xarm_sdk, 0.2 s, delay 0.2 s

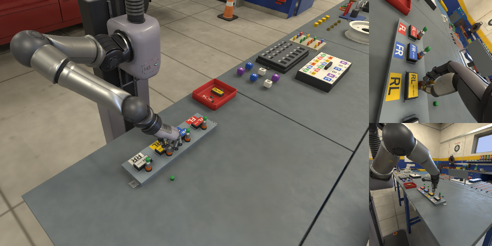R 427 -190 903, 0 0 -100, 63 77 0, 8, tips 13 28 105, 20 47 105, 5 50 106, -8 36 47. Base. Camera 830 -577 1524, -49 55 -68, 72 69 4
arm.set_servo_cartesian([427.4, -189.5, 903.0, -180.0, -0.3, 140.7])
arm.set_gripper_position(87)
arm.move_thumb(12.9, 27.5, 104.7)
arm.move_index(20.4, 46.6, 105.2)
arm.move_middle(5.5, 50.0, 105.9)
arm.move_ring(-8.4, 35.6, 47.4)
base.move(0.0, 0.0, 0.0)

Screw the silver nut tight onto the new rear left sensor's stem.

arm.set_servo_cartesian([427.5, -191.1, 903.1, -179.9, -0.2, 176.3])
arm.set_gripper_position(239)
arm.move_thumb(12.9, 19.2, 104.8)
arm.move_index(20.3, 57.1, 105.4)
arm.move_middle(5.4, 58.5, 106.0)
arm.move_ring(-8.3, 34.6, 51.4)
base.move(0.0, 0.1, 0.0)
